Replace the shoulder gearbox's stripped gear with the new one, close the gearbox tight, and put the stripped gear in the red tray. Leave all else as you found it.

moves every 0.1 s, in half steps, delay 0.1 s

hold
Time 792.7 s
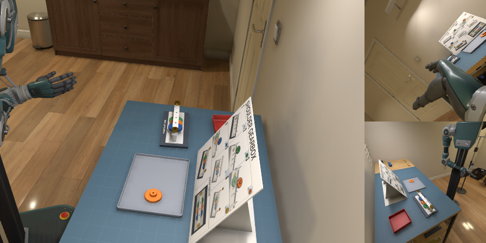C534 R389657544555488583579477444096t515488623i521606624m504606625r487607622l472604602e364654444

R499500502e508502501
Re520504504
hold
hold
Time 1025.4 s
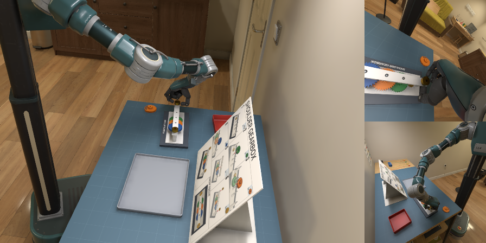C534 R506687549499600500407499538017t517525607i517569608m506544574r490540566l478539560e474614492

Ri501494500
Rt500497500i500494500
Rt500498499i500499499
Rt500502498i500497497m500500499r500500499l501500499
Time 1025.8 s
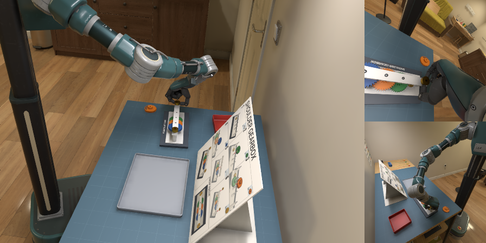C534 R505687549499600500407499538012t517526607i518564609m506544574r490540566l478539560e474614492

Rt500506498i501494496m501500497r500500497l501500497
R498498499500502500500t501508497i502492496
R498498499500524500500t501506498m500500497r500500497l501500497
R498498499500552500500t501508498i502491497m500500497r500500497l501500497
R499498497500584500500i501490496m500500497r500500497
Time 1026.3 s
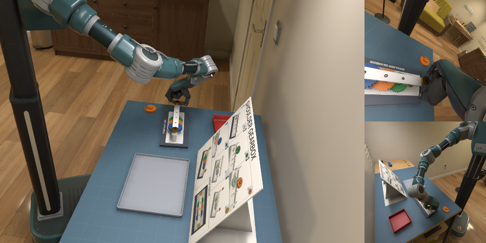C534 R506687550499600500410499543009t517529605i518563607m507544570r490540563l479539557e474615491

R499500497500606500500m500500497r500500497l500500498
R497500497500618500500m500500497r500500497l500500498e447504399
R497500497500622500500t502507497m500500497l500501498
R495500496501614498500
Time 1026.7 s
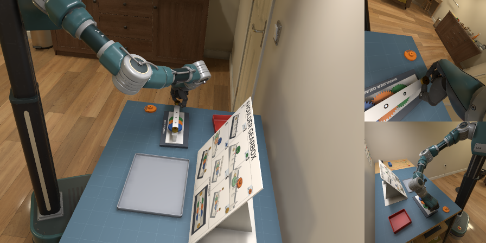C534 R506687549499600500455500590008t516530606i518562607m506544566r491540559l479539554e466617474

R494500498501600498500m500501498r499501499l500501499
R494500500503592499500e447520460
R494500500502588501500
R491500501500586500500m500500499r500501499l500501499e446546490
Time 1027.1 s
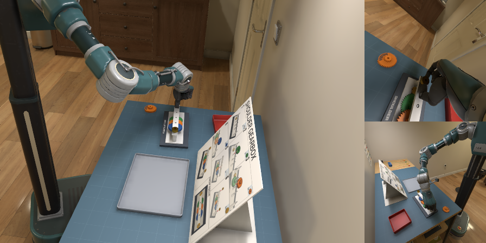C534 R507687548499600500525501597009t517530606i518563608m506545564r490541557l479540552e457616461

R492500503498588499500e448554506
R492500503501598498500
R492500503501608498500i502491496r500502499l500501499
R492500503499616497500
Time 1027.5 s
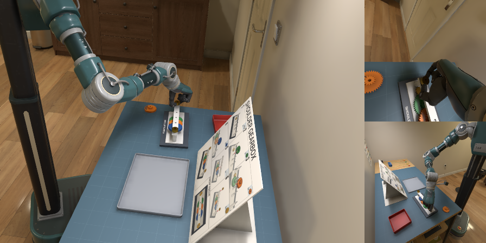C534 R506687547499600500577501564009t517530606i518563608m506545563r490541557l478541551e446627462

R494500504498620499500
R494500504498622499500
R493500506498624499500e479558632
R495500507498624499500e494542638
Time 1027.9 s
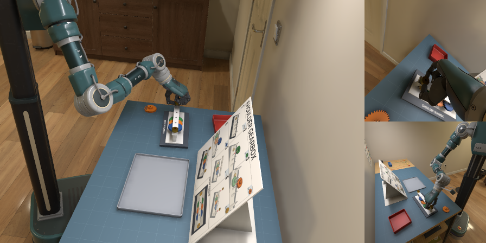C534 R505687547499600501599501489009t517530606i518563608m506545563r490543556l478542551e435643480

R495500507498616499500e504524634
R498498506497576501500
R498498506497532501500
hold
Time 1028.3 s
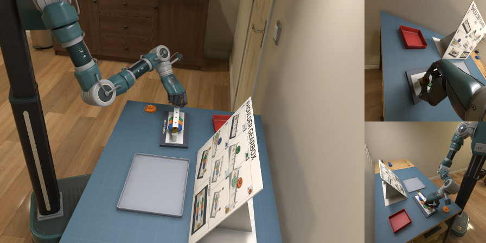C534 R505687547500600501566501425009t516530606i518563608m506545563r490543556l478542551e434649503

R498500504498502499500
hold
hold
R500498504500498500500t501504498i500495498
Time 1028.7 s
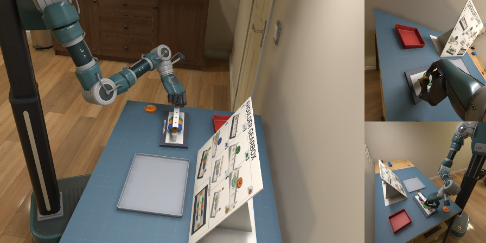C534 R505687547500600500563500423009t516530606i518563608m506545563r490543556l478542551e435649504

Rt500500501i500499500
R500500504500494500500t500499500i500501500
R501500503500490500500t500498500
R499500502500476500500t500497500i500501500
